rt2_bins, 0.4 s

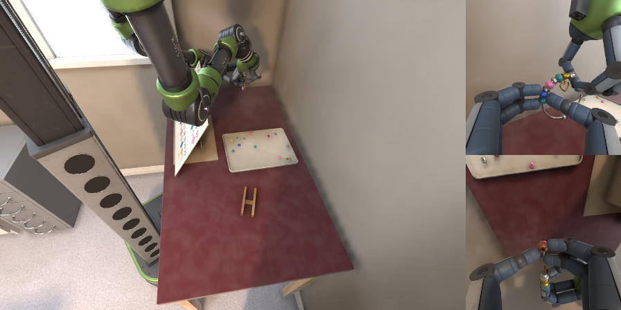R 549 28 201, 13 22 -97, -87 50 0, 5, tips 0 -13 129, 12 13 131, -12 6 130. L 588 81 210, 60 -80 5, -78 -60 -20, 5, tips 0 11 128, 12 -11 130, -12 -11 131. Base. Camera -34 -595 732, 41 49 -77, 78 -62 2

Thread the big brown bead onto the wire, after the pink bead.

0 128 129 123 128 128 128 252 128 128 128 128 128 128 128 128 128 128 128 128 128 128 128 255 128 128 128 128 128 128 128 128 128 128 128 128
